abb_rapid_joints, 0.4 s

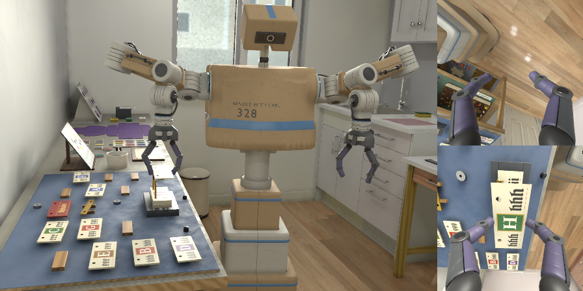R joints 127 53 -123 122 -77 14 54, 333 -354 141, 1 -1 -100, -18 98 -1, 54, tips 0 -36 146, 0 34 147. L joints 121 31 -117 107 -72 20 29, 387 246 151, 0 0 -100, 71 71 0, 68, tips 0 43 146, 0 -42 147. Torso joints 490. Base. Camera 1603 -265 518, -97 7 -22, 6 100 3
T_ROB_R: MoveAbsJ [126.8,53.3,-122.7,122.1,-76.7,14.4,54.2], vmax, fine, tool0;
T_ROB_R: g_MoveTo 53.6;
T_ROB_R: Set_thumb [0.0,-36.2,145.8];
T_ROB_R: Set_index [0.0,34.0,146.5];
T_ROB_L: MoveAbsJ [120.6,30.7,-117.1,107.1,-71.9,20.4,28.8], vmax, fine, tool0;
T_ROB_L: g_MoveTo 67.8;
T_ROB_L: Set_thumb [0.0,42.8,146.3];
T_ROB_L: Set_index [0.0,-41.5,146.5];
Set_torso [490.3];
Set_base [0.0,0.0,0.0];

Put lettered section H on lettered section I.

T_ROB_R: MoveAbsJ [126.9,54.0,-121.4,129.4,-76.3,14.2,61.6], vmax, fine, tool0;
T_ROB_R: g_MoveTo 38.6;
T_ROB_R: Set_thumb [0.0,-29.1,144.7];
T_ROB_R: Set_index [0.0,23.7,144.3];
T_ROB_L: g_MoveTo 67.9;
T_ROB_L: Set_thumb [0.0,43.2,146.2];
T_ROB_L: Set_index [0.0,-42.7,146.6];
Set_base [-0.1,0.0,0.0];
